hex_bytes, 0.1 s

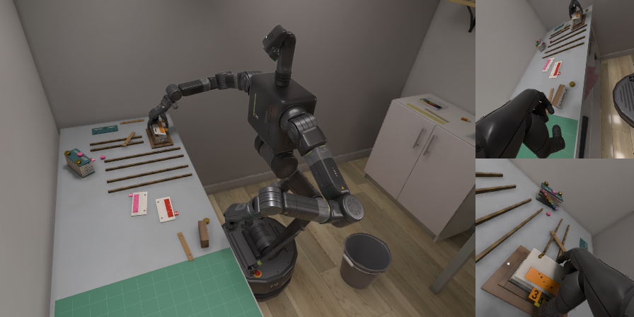R -386 929 1467, -1 100 2, -93 0 -37, 58, tips 15 -3 124, 15 96 125, 6 44 74, -10 40 66, -21 39 59. L 53 845 714, 1 100 0, 89 -1 -46, 13, tips 17 -27 106, 17 -67 108, 6 -43 74, -10 -40 66, -21 -39 60. Base. Camera 1811, 4 61 80, 100 -6 0

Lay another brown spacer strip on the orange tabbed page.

7FC8067D3800800800675800800800800800800800800800800800800800800800800800800800800800DD3800800800800800800800800800800800800800800800800800800
